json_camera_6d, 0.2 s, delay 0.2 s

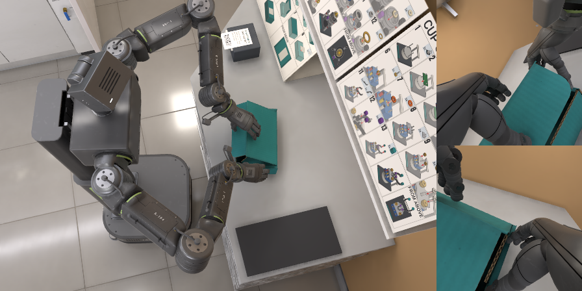R 121 76 1518, 5 -3 100, 100 7 -5, 71, tips 13 -5 105, 18 76 107, 4 83 105, -11 83 102, -23 83 88. L 93 -43 1494, 19 42 89, -87 -35 35, 65, tips 13 -1 104, 17 -79 105, 3 -78 105, -10 -78 102, -22 -77 91. Base. Camera 1534, -1 -35 -94
{"right": {"position": [0.121, 0.076, 1.518], "rotation": [0.068, -0.997, -0.033, 0.996, 0.070, -0.047], "gripper": 0.071, "thumb": [0.013, -0.005, 0.105], "index": [0.018, 0.076, 0.107], "middle": [0.004, 0.083, 0.105], "ring": [-0.011, 0.083, 0.102], "little": [-0.023, 0.083, 0.088]}, "left": {"position": [0.093, -0.043, 1.494], "rotation": [-0.455, 0.837, -0.303, -0.870, -0.346, 0.351], "gripper": 0.065, "thumb": [0.013, -0.001, 0.104], "index": [0.017, -0.079, 0.105], "middle": [0.003, -0.078, 0.105], "ring": [-0.010, -0.078, 0.102], "little": [-0.022, -0.077, 0.091]}, "base": [0.000, 0.000, 0.000]}

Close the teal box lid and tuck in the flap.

{"right": {"position": [0.122, 0.079, 1.527], "rotation": [0.070, -0.997, -0.029, 0.997, 0.072, -0.037], "gripper": 0.075, "thumb": [0.012, -0.005, 0.105], "index": [0.018, 0.084, 0.105], "middle": [0.004, 0.083, 0.105], "ring": [-0.011, 0.083, 0.102], "little": [-0.023, 0.083, 0.089]}, "left": {"position": [0.105, -0.036, 1.517], "rotation": [-0.455, 0.837, -0.304, -0.836, -0.283, 0.470], "gripper": 0.066, "thumb": [0.012, 0.001, 0.104], "index": [0.018, -0.078, 0.105], "middle": [0.003, -0.078, 0.105], "ring": [-0.010, -0.079, 0.102], "little": [-0.023, -0.080, 0.089]}, "base": [0.000, 0.000, 0.000]}
